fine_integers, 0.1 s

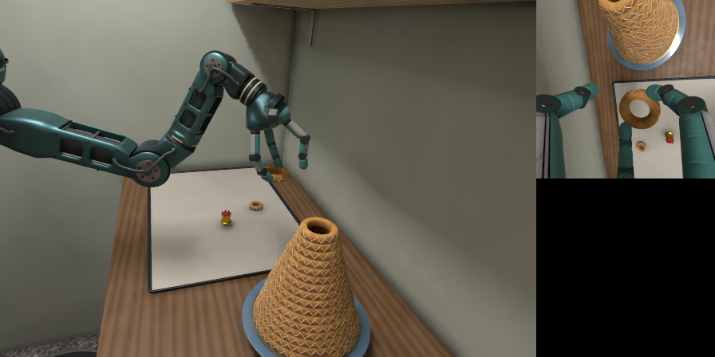R 502 -450 304, 15 -34 -93, -38 85 -37, 69, tips 0 -48 153, 35 20 156, -35 20 156. Base. Camera -3 -859 583, 68 60 -43, 68 -73 7
50231,-45041,30449,-6251,29497,-5664,6871,0,-4788,15264,3471,2004,15560,-3465,2001,15556,0,0,0

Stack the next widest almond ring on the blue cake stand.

48490,-50536,31401,-5661,29609,-5827,5376,0,-4780,15291,2747,1548,15432,-2749,1549,15428,1,0,1
